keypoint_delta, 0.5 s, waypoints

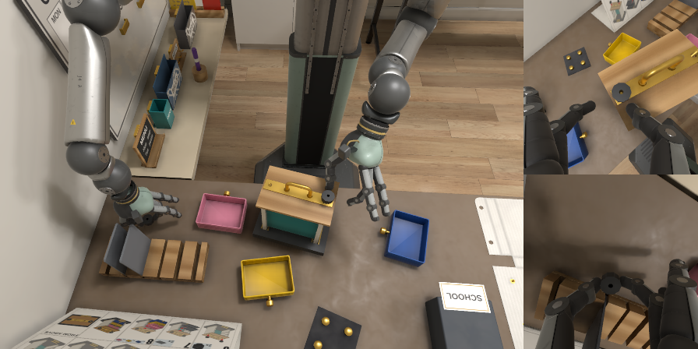R -340 832 355, -1 100 0, 90 1 43, 22, tips 0 -21 144, 23 88 141, 0 19 146, -23 80 144. L 158 678 351, -32 81 -49, -65 20 74, 44, tips 0 32 145, 23 -101 131, 0 -30 147, -23 -102 129. Base. Camera 1661, -3 86 51, 100 3 0

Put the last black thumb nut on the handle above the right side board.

R565449513519499500481499503t500522491i500501500m500466482r500499500 L500500500503499497497501504t500500500i500498498m500500500r500499499 B500500500
